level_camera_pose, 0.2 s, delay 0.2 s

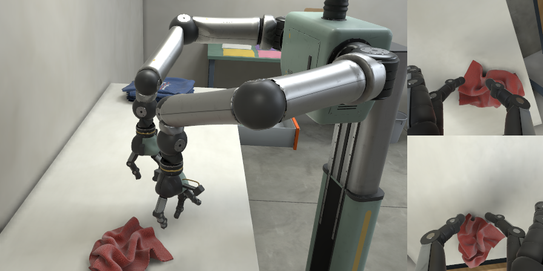R -151 679 1175, 1 100 1, 99 -1 -14, 36, tips 0 -28 145, 23 102 129, 0 26 147, -23 102 129. L -58 678 950, 0 100 0, -56 0 -83, 37, tips 0 28 145, 23 -99 132, 0 -27 147, -23 -103 129. Base. Camera 1625, 2 41 91, 100 -5 0
R462670544501600501599499486036t500500500i500500500m500500500r500500500 L485669487500600500444500417037t500500500i500500500m500500500r500500500 B500500500

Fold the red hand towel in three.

R460673540500600501596500472036 L487672485500600500469500405037i500497497
